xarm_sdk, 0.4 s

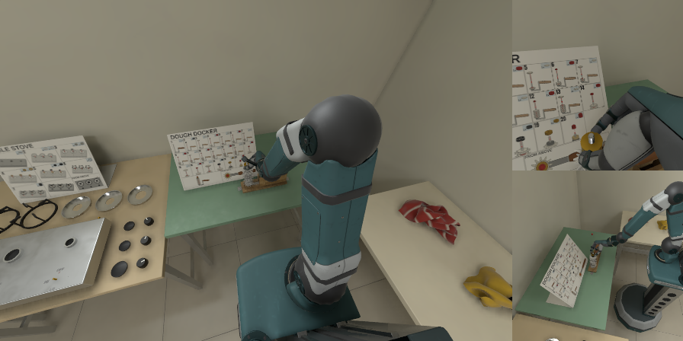R 549 105 186, 36 55 -75, 84 -54 1, 14, tips 14 25 124, 15 63 125, 6 44 66. Base. Head -10 50. Camera 15 159 778, 63 -11 -77, -17 -98 0
arm.set_servo_cartesian([549.5, 105.3, 186.0, 179.6, -41.0, 57.4])
arm.set_gripper_position(123)
arm.move_thumb(13.6, 24.8, 124.2)
arm.move_index(15.2, 63.3, 125.1)
arm.move_middle(6.3, 44.0, 65.6)
base.move(0.0, 0.0, 0.0)
head.move(-10.0, 50.1)

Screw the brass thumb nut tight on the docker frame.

arm.set_servo_cartesian([547.4, 103.2, 184.9, 180.0, -55.1, 50.4])
arm.set_gripper_position(3)
arm.move_thumb(17.0, 41.1, 120.3)
arm.move_index(17.5, 48.4, 120.3)
arm.move_middle(6.4, 45.0, 63.0)
